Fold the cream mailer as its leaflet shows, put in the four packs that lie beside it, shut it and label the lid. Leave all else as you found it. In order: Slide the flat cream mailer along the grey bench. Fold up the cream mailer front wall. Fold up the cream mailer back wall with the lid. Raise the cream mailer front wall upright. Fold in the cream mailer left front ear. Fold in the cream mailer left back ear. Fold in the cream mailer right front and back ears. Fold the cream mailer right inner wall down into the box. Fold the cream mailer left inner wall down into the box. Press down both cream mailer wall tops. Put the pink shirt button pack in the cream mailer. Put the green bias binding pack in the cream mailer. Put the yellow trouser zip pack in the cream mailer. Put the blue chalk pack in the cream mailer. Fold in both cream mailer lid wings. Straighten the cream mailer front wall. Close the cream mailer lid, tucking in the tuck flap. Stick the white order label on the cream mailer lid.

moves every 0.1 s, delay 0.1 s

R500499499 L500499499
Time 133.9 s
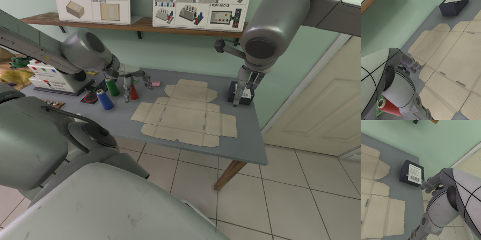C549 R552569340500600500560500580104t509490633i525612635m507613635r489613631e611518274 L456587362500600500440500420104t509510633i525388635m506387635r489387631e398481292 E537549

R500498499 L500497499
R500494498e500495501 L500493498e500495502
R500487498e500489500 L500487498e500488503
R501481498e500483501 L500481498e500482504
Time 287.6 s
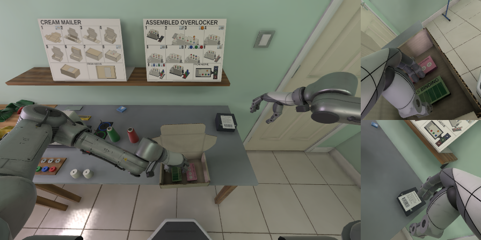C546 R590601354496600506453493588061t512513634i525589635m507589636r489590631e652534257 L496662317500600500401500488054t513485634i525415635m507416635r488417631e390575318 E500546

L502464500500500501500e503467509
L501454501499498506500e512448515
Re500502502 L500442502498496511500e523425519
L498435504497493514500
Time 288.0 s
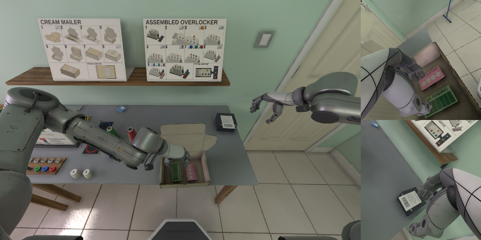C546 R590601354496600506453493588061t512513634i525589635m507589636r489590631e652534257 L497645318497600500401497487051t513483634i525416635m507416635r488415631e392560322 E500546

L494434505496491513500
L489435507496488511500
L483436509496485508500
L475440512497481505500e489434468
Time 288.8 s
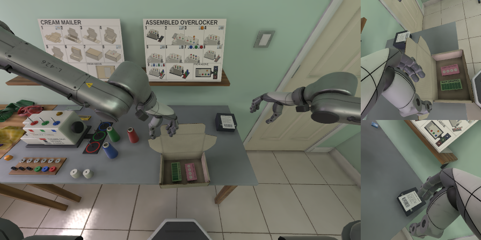C546 R590601354496600506453493588061t512513634i525589635m507589636r489590631e652534257 L478596328483597483422476442051t513483634i525416635m507416635r488415631e385503303 E500546

L450514534501470502500
L458528532500476504500
L468530527500481504500
L481521516500489502500
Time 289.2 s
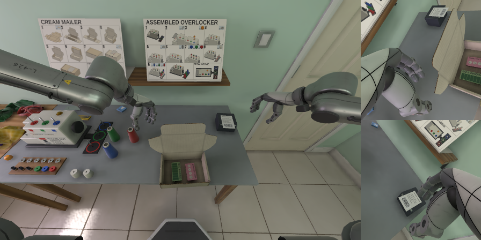C546 R590601354496600506453493588061t512513634i525589635m507589636r489590631e652535257 L462600340488597478447475419051t513483634i525416635m507416635r488415631e378508299 E500546

L492508506501496501500
hold
L499500498
hold
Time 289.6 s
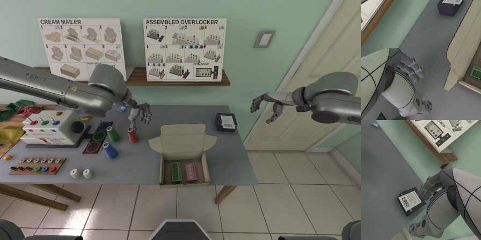C546 R590601354496600506453493588061t512513634i525589635m507589636r489590631e652534257 L457605344488597477456474414051t513483634i525416635m507416635r488415631e377512300 E500546

Li500499500
Lt499507501i500490499m500496500r500499500
Lt496525499i500472495m500481498r500489499
Lt494541492i500455485m500463491r500474496
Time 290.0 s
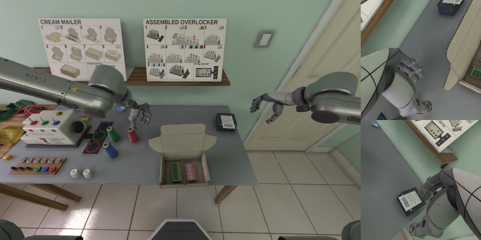C546 R590601354496600506453493588061t512513634i525589635m507589636r489590631e652534256 L457605344488597477456474414053t513484634i525413635m507415635r488415631e377512300 E500546

Lt494546482i499458482m500451480r500456486
Lt496532483i500469482m500465483r500454478
Li500485489
Lm500491494
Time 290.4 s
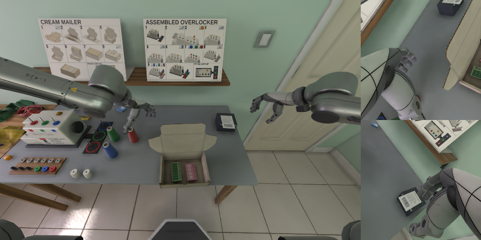C546 R590601354496600506453493588061t512513634i525589635m507589636r489590631e652534257 L457605344488597477456474414104t506532622i525361615m507364617r488365615e377512300 E500546

Lt500503496m500495496r500495497
Lt500502498
Lt500501498
hold
